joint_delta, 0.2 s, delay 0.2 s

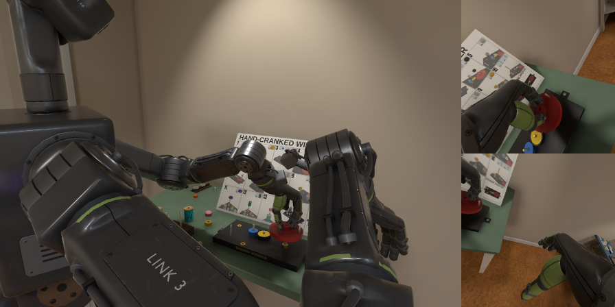R joints 40 76 -29 125 64 -79 42, 433 -332 967, -1 0 -100, 100 1 -1, 96, tips 15 -12 123, 21 106 124, 4 106 125, -13 107 122, -28 104 102. L joints 60 5 -63 90 25 -94 59, 522 -61 887, -1 0 -100, -99 10 1, 15, tips 15 -32 124, 24 -62 126, 5 -62 125, -10 -43 56, -22 -42 51. Torso joints 379. Base. Camera 17 -589 1264, 52 82 -24, 85 -53 -1

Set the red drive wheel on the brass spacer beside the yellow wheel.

Rt500500500i500500500r500500500l500500500 L490502495496492512501485t502481493i498510497m500510496r500500500l500500500 B500500500
